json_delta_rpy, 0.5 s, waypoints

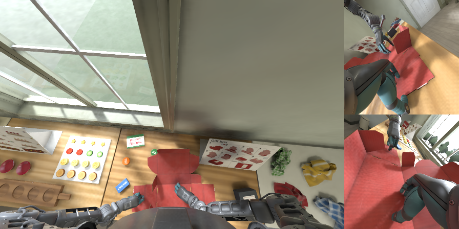R 7 -67 18, 5 -3 -100, 49 87 0, 58, tips 16 9 125, 21 83 125, 4 80 125, -12 81 121. L -27 246 2, 21 -6 -98, -10 99 -8, 33, tips 15 -13 109, 15 -80 111, 6 -43 74, -10 -40 66. Base. Head 0 69. Camera 216 0 963, 36 0 -93, 0 -100 0

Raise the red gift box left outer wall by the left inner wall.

{"right": {"position": {"x": -19.2, "y": -3.1, "z": -1.6}, "rotation": {"roll": -0.2, "pitch": -1.0, "yaw": 0.4}, "grip": 0.55, "thumb": {"thumb_x": -1.2, "thumb_y": 3.7, "thumb_z": -0.4}, "index": {"index_x": -0.3, "index_y": -2.9, "index_z": -0.4}, "middle": {"middle_x": 0.0, "middle_y": 0.1, "middle_z": 0.0}, "ring": {"ring_x": 0.1, "ring_y": -0.1, "ring_z": 0.0}}, "left": {"position": {"x": -0.4, "y": -1.0, "z": -0.1}, "rotation": {"roll": -0.1, "pitch": 0.0, "yaw": 0.0}, "thumb": {"thumb_x": 0.1, "thumb_y": 0.1, "thumb_z": 0.1}, "index": {"index_x": 0.0, "index_y": 0.5, "index_z": 0.2}, "middle": {"middle_x": 0.0, "middle_y": 0.0, "middle_z": 0.3}}, "base": {"forward": 0.1, "left": -0.1, "turn_left": 0.0}, "head": {"pan": 0.0, "tilt": -0.1}}
